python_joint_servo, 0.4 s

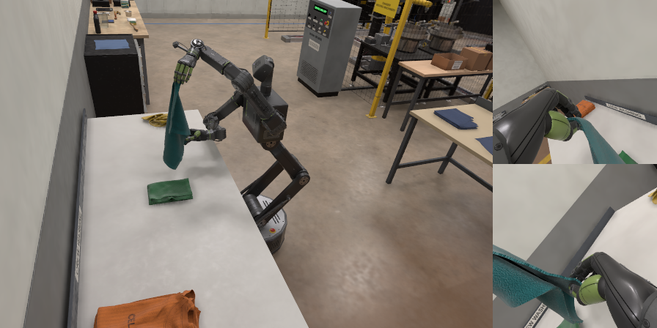R joints 44 14 -76 115 140 88 -18, 502 46 1011, 78 62 -1, 62 -78 0, 0, tips 16 44 122, 22 59 125, 4 58 124, -13 54 122, -28 56 109. L joints 142 -2 -110 52 70 -113 92, 545 121 1387, 42 36 -83, -34 -79 -51, 0, tips 14 -43 123, 22 -58 125, 4 -58 125, -12 -52 122, -27 -54 109. Torso joints 385. Base. Camera 802 1637 2001, -32 -75 -58, -94 34 8
right.servo_j([0.776, 0.244, -1.323, 2.011, 2.443, 1.530, -0.310])
right.gripper.move(0.000)
right.move_thumb(0.016, 0.044, 0.122)
right.move_index(0.022, 0.059, 0.125)
right.move_middle(0.004, 0.058, 0.124)
right.move_ring(-0.013, 0.054, 0.122)
right.move_little(-0.028, 0.056, 0.109)
left.servo_j([2.485, -0.038, -1.914, 0.903, 1.215, -1.965, 1.608])
left.gripper.move(0.000)
left.move_thumb(0.014, -0.043, 0.123)
left.move_index(0.022, -0.058, 0.125)
left.move_middle(0.004, -0.058, 0.125)
left.move_ring(-0.012, -0.052, 0.122)
left.move_little(-0.027, -0.054, 0.109)
torso.move(0.385)
base.move(0.000, 0.000, 0.000)

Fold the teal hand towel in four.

right.servo_j([0.829, 0.701, -1.233, 2.279, 2.719, 1.153, -0.254])
right.move_thumb(0.018, 0.059, 0.116)
right.move_index(0.021, 0.048, 0.121)
right.move_middle(0.004, 0.053, 0.122)
left.servo_j([2.520, 0.147, -1.863, 1.203, 1.221, -1.865, 1.596])
left.move_thumb(0.017, -0.060, 0.115)
left.move_index(0.020, -0.045, 0.121)
left.move_middle(0.004, -0.051, 0.122)
torso.move(0.386)
